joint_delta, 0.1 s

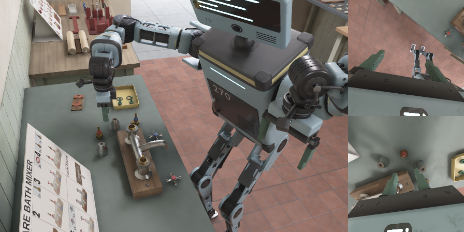R joints 125 51 -100 102 -85 86 -101, 510 -276 124, 0 1 -100, -49 -87 -1, 45. L joints 24 122 28 119 131 -95 39, 339 351 342, 0 0 -100, 0 -100 0, 110. Torso joints 423. Base. Camera 900 587 850, -51 -60 -62, -79 62 5

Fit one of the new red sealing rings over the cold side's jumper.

R511565475490494490429500 L506501503497503495499500 T497 B500500500
